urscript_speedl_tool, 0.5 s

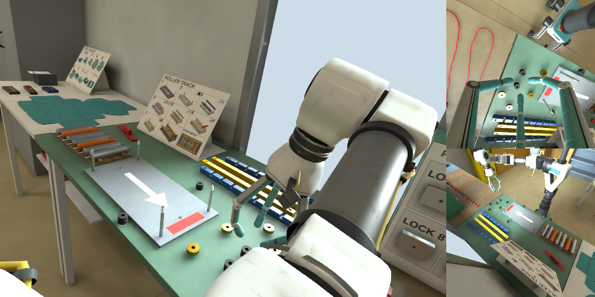R 111 320 379, -15 97 20, -64 -26 73, 40, tips 0 -26 199, 23 13 200, -23 13 200. Base. Camera 453, 6 38 92, 99 -16 0

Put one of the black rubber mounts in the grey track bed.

speedl(in_tool([-0.079, 0.067, -0.026, 0.32, 0.07, -0.28]), a=5)
rq_move(197)
set_thumb([0.000, 0.000, 0.000])
set_index([0.000, 0.000, 0.000])
set_middle([0.000, 0.000, 0.000])
set_base([0.000, 0.000, 0.000])
